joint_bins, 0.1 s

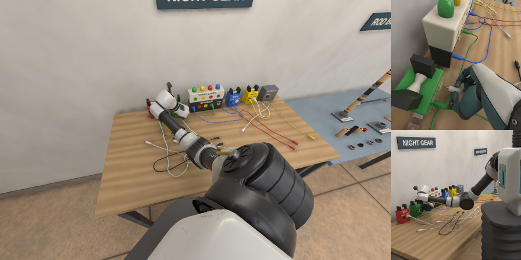R joints 32 20 69 -14 -98 128, 512 -505 34, 43 -10 -90, -64 -73 -22, 1, tips 18 34 106, 19 57 108, 7 45 63, -10 43 56, -22 42 50. Torso joints 378. Base. Head -51 49. Camera 51 -66 627, 40 -51 -76, -78 -62 1

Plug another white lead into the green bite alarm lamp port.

130 128 125 128 129 128 0 128 128 128 128 128 128 128 128 128 128 128 128 128 128 128 128 128 128 128 128 128
